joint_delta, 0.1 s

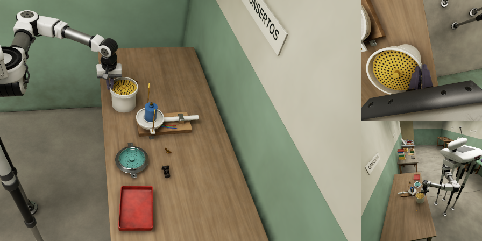R joints -68 93 93 121 89 86 59, 655 59 125, 0 1 -100, -93 37 0, 5. Torso joints 674. Base. Camera 182 -1041 1200, 45 52 -73, 83 -54 13

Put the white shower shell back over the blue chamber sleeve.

R500500500500500501500495 B500500500
